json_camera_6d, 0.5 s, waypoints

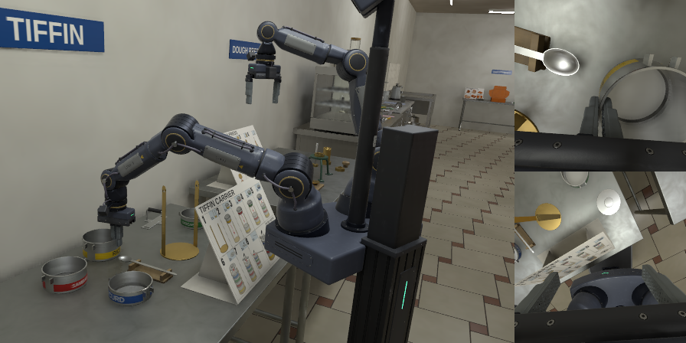R 18 -247 1454, -7 96 26, 76 -12 64, 110. L -466 235 1400, -6 96 27, -97 -12 19, 5. Base. Camera 684, 7 -96 -26
{"right": {"position": [0.018, -0.247, 1.454], "rotation": [-0.645, -0.242, 0.725, 0.761, -0.122, 0.637], "gripper": 0.110}, "left": {"position": [-0.466, 0.235, 1.400], "rotation": [-0.218, 0.246, -0.945, -0.974, -0.118, 0.194], "gripper": 0.005}, "base": [0.000, 0.000, 0.000]}

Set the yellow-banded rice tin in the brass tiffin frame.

{"right": {"position": [0.018, -0.247, 1.454], "rotation": [-0.645, -0.241, 0.725, 0.761, -0.123, 0.637], "gripper": 0.110}, "left": {"position": [-0.444, 0.156, 1.383], "rotation": [-0.256, 0.235, -0.938, -0.964, -0.129, 0.231], "gripper": 0.000}, "base": [0.000, 0.000, 0.000]}
